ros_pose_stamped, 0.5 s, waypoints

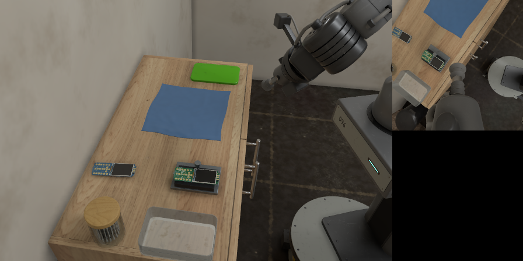R 455 25 284, 26 -56 -78, -89 -45 3, 40. Base. Camera 699 586 720, -12 -71 -69, -99 17 0
pose: {position: {x: 0.4550, y: 0.0254, z: 0.2835}, orientation: {x: 0.807, y: -0.490, z: 0.274, w: 0.183}}
gripper: {position: 0.0400}
base: {forward: 0.0000, left: 0.0000, turn_left: 0.000}

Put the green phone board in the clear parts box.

pose: {position: {x: 0.5714, y: 0.0352, z: 0.1431}, orientation: {x: 0.851, y: -0.517, z: 0.071, w: 0.049}}
base: {forward: -0.0001, left: 0.0000, turn_left: 0.000}
